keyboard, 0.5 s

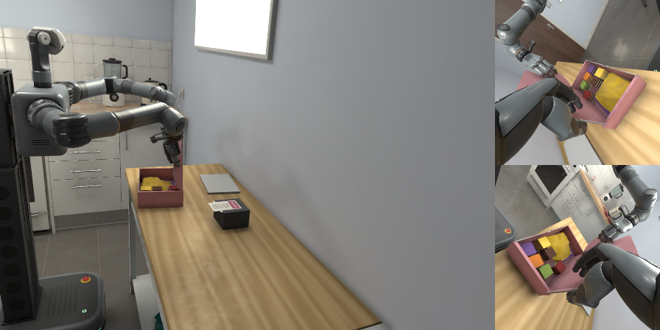R -256 469 1362, 26 96 14, -48 0 88, 37, tips 15 18 123, 26 72 124, 6 73 125, -15 75 121. L -333 470 1654, 30 95 0, -2 1 100, 27, tips 16 -25 123, 25 -68 124, 6 -70 124, -15 -76 121. Base. Camera 1478, 3 32 95, 100 -9 0

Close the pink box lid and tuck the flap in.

R> a1 e1 x5 thumb 1 2 0 ring 0 -1 0 L> a1 s1 q1 z4 thumb 0 5 1 index 0 -2 1 middle 0 -2 1
